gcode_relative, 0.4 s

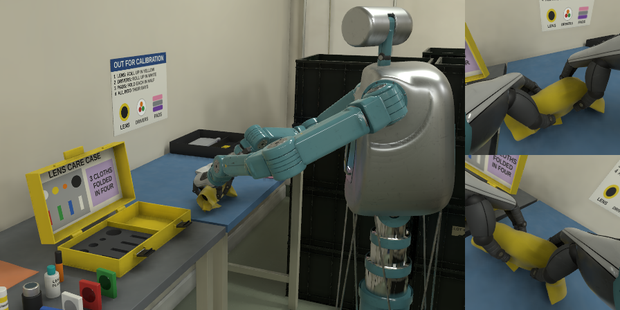R 576 -9 866, 8 26 -96, 99 -17 3, 27, tips 15 24 124, 21 68 126, 4 65 125. L 586 56 867, -6 -57 -82, -99 17 -5, 32, tips 15 -21 125, 21 -70 126, 4 -66 125. Base. Camera 116 1692 1462, 23 -94 -26, -97 -24 1

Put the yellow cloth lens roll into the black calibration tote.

T1 G91 G1 X5.3 Y-3.6 Z21.8 A0.0 B0.0 C0.8 S24.8
T2 G91 G1 X4.9 Y-3.9 Z22.3 A0.0 B0.0 C0.9 S16.6
